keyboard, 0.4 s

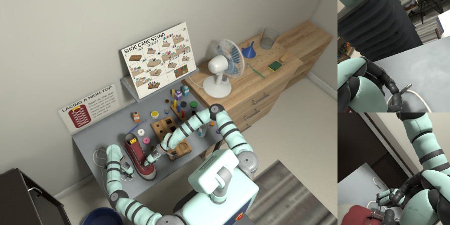R -73 1380 554, -29 95 -10, -79 -30 -54, 5, tips 15 26 90, 15 52 91, 5 36 62. L -198 1478 519, -8 98 -16, -92 -1 40, 0, tips 15 -31 90, 16 -44 92, 5 -37 55. Base. Camera 1505, 2 83 55, 100 -3 0

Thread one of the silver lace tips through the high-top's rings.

L> r5 q6
